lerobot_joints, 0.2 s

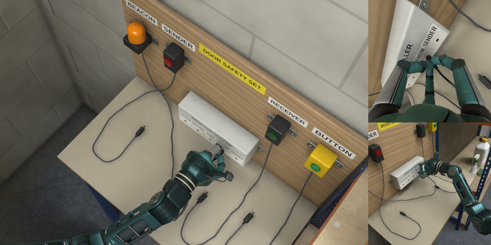R joints 17 28 95 44 -41 145, 708 -83 112, 77 14 -63, -62 -11 -78, 1, tips 0 1 143, 11 6 150, -11 6 150. Torso joints 590. Camera 343 -394 1363, 26 32 -91, 76 -65 -1
{"j1.pos": 16.7, "j2.pos": 27.5, "j3.pos": 95.4, "j4.pos": 43.9, "j5.pos": -40.7, "j6.pos": 144.6, "grip.pos": 1, "thumb_x.pos": 0.0, "thumb_y.pos": 0.9, "thumb_z.pos": 142.7, "index_x.pos": 11.1, "index_y.pos": 6.4, "index_z.pos": 149.8, "middle_x.pos": -11.2, "middle_y.pos": 6.5, "middle_z.pos": 149.8, "t1.pos": 589.9}

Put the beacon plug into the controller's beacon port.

{"j1.pos": 16.0, "j2.pos": 28.8, "j3.pos": 92.7, "j4.pos": 44.3, "j5.pos": -39.2, "j6.pos": 143.6, "grip.pos": 10, "thumb_x.pos": 0.0, "thumb_y.pos": 3.9, "thumb_z.pos": 140.9, "index_x.pos": -21.0, "index_y.pos": -7.6, "index_z.pos": 123.8, "middle_x.pos": 20.8, "middle_y.pos": -7.6, "middle_z.pos": 123.8, "t1.pos": 590.0}
